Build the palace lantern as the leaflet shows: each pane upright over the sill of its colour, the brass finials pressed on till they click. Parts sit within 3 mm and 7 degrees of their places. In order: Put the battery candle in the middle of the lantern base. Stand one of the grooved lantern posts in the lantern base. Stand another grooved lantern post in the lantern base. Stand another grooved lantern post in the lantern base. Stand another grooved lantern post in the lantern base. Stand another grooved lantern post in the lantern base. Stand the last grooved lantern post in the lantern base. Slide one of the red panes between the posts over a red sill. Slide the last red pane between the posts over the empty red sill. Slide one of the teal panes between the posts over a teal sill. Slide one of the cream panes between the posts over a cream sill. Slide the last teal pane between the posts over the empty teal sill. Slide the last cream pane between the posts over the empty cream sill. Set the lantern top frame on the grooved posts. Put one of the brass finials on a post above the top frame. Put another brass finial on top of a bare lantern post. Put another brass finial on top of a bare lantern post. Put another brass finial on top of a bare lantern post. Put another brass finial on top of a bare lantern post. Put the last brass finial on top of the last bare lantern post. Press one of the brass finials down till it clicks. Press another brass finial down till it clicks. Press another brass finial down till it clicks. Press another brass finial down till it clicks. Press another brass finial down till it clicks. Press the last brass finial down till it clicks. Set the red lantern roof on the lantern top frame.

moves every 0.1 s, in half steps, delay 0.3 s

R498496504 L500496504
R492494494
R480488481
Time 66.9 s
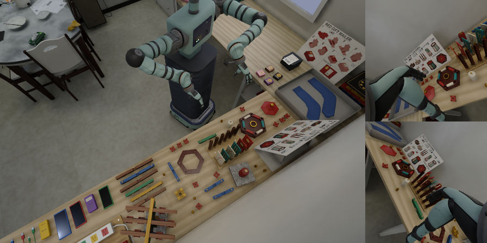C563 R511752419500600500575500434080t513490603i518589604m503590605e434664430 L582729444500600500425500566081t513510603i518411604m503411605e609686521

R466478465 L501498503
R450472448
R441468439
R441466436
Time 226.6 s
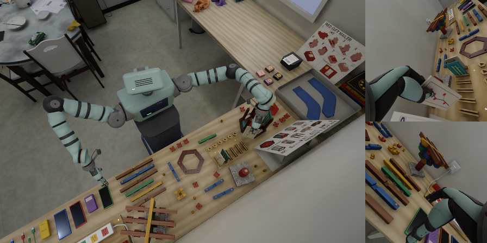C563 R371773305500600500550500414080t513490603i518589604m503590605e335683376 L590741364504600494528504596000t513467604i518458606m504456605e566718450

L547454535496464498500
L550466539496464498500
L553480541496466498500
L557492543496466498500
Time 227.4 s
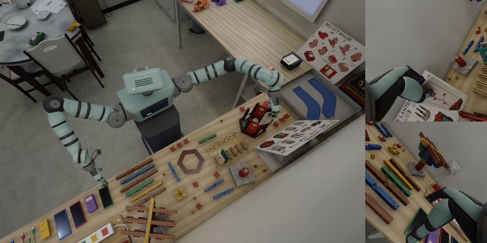C563 R371773305500600500550500414080t513490603i518589604m503590605e335683376 L613727381508599492475510596000t513467604i518458606m504456605e563712459

L522514518498480499500
L509508509500490500500
hold
hold
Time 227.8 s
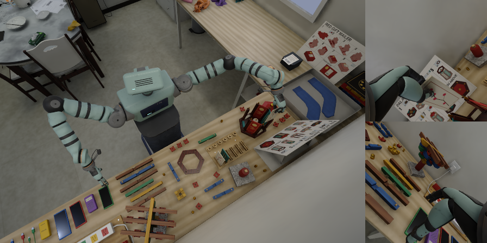C563 R371773305500600500550500414080t513490603i518589604m503590605e335683376 L624732388510599492453512588000t513467604i518458606m504456605e562712463

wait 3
L496496500
Lt508459471i496531479m501515491
hold
hold
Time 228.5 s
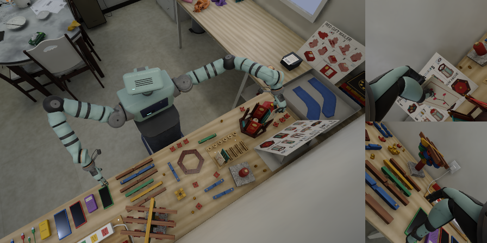C563 R371773305500600500550500414080t513490603i518589604m503590605e335683376 L625733389510599493451511586000t513467604i518458606m504456605e562712464

hold
hold
hold
L496500498504498500500
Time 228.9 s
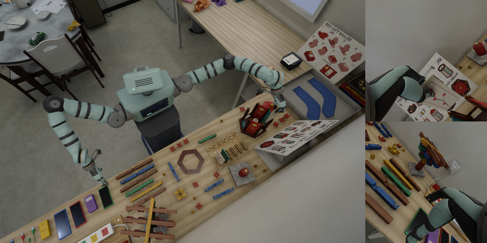C563 R371773305500600500550500414080t513490603i518589604m503590605e335683376 L624733388510599493451511586000t513467604i518458606m503457605e562712464

L494504495507498499500
L492514494506500496500
L490522497505500496500
L493518501502500496500
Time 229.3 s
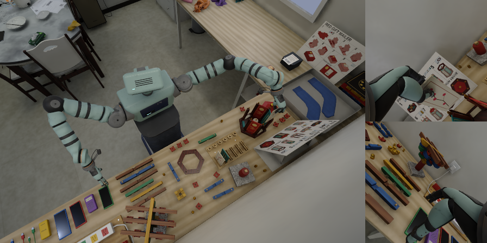C563 R371773305500600500550500414080t513490603i518589604m503590605e335683376 L624733388510599495450510586000t513467604i518458606m503457605e562712463

L495512502
L497508501
L499506502
hold
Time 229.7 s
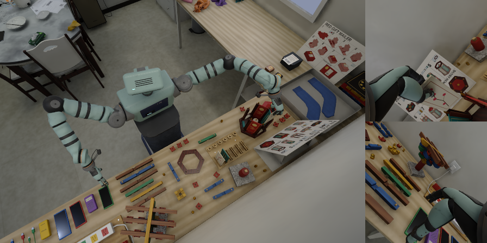C563 R371773305500600500550500414080t513490603i518589604m503590605e335683376 L623738387513599498450508586000t513467604i518458606m503457605e562712464

hold
hold
L497496501
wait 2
L496496500502500501500
L495498497502502501500
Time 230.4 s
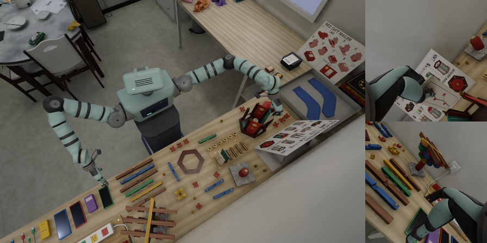C563 R371773305500600500550500414080t513490603i518589604m503590605e335683376 L623739387513599498451508587000t513467604i518458606m503457605e562712464

L498500499499502502500
L501500503498500504500
L504500506497500505500t506459471m502515491
L504500506497500505500
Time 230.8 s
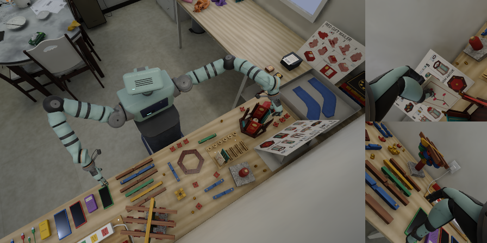C563 R371773305500600500550500414080t513490603i518589604m503590605e335683376 L623740387512599498451507587000t513467604i518458606m503457605e562712464

hold
L499498502
hold
L497496501
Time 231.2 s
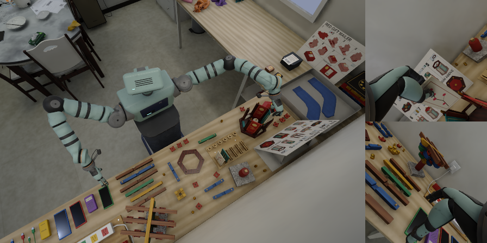C563 R371773305500600500550500414080t513490603i518589604m503590605e335683376 L624741388509600497451507587000t513467604i518458605m503457605e562713463

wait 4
L504506505495498504500
L510516507494494508500
L507532508496496507500
L503544504498498504500
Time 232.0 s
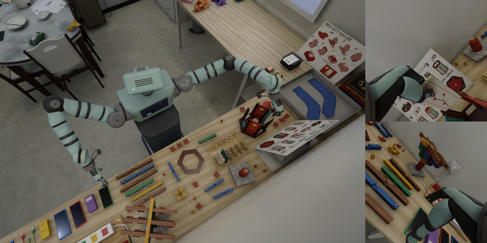C563 R371773305500600500550500414080t513490603i518589604m503590605e335683376 L624741387508600496451507587000t513467604i518458605m503457605e562713463

L499554502
L497560501
L498562504
L498562504
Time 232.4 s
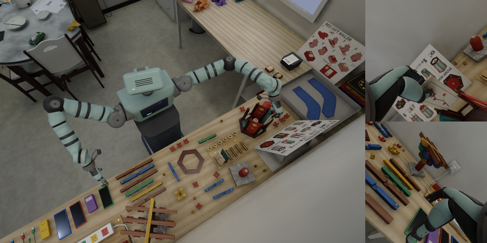C563 R371773305500600500550500414080t513490603i518589604m503590605e335683376 L625750388504600494448507585000t513467604i518458605m503457605e563714464

L497562501
L497560501
L499550502e504508493
L499536502
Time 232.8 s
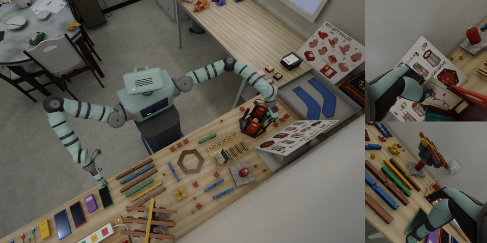C563 R371773305500600500550500414080t513490603i518589604m503590605e335683376 L625764388504600494448507585000t513467604i518458605m503457605e563717465

L497524501
L496516503
hold
L497498501
